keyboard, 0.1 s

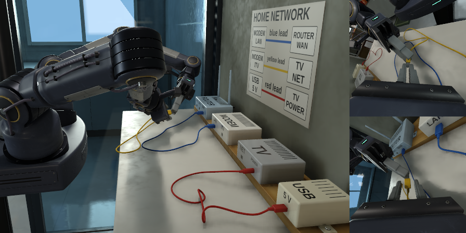R -28 290 1037, 31 50 81, 30 76 -58, 34. L 0 285 1060, -31 60 -73, -34 65 68, 7. Base. Camera 372, 0 28 96, 100 0 0

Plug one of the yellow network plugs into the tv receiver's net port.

R> x34 L> x7
